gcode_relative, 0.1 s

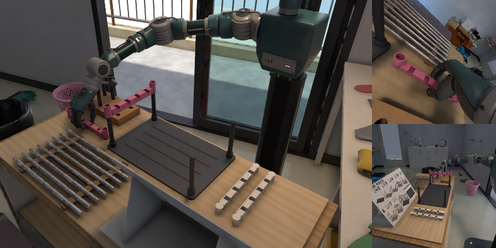R 622 -512 813, 0 1 -100, 100 0 0, 32, tips 15 23 125, 24 71 125, 6 71 125, -10 40 66, -21 39 60. Base. Camera 1190 411 1536, -65 -49 -58, -62 79 2

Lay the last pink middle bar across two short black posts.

G91 G1 X0.0 Y0.0 Z0.0 A0.0 B0.0 C0.0 S24.7
M100 (thumb) 0.0 6.3 0.0
M100 (index) 0.0 -4.3 0.0
M100 (middle) 0.0 -5.1 0.0
